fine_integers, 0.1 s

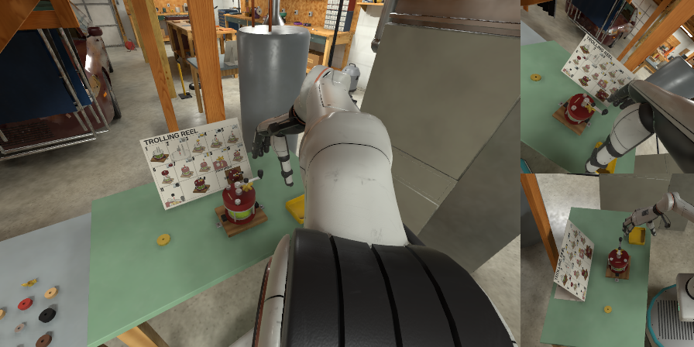R 441 -224 308, 0 0 -100, 100 0 0, 136, tips 21 -16 175, 30 148 177, 6 149 178, -18 150 173, -40 147 146. Base. Camera 12 106 722, 64 -43 -64, -56 -83 0
44076,-22412,30832,-22202,-22184,3,13630,2125,-1551,17527,2993,14845,17698,563,14916,17795,-1779,14970,17269,-3989,14702,14587,0,0,0

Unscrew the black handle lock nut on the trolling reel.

44030,-22409,30848,-22222,-22203,10,13630,2119,-1548,17527,2995,14843,17699,560,14914,17796,-1782,14967,17270,-3990,14700,14588,1446,-3084,12
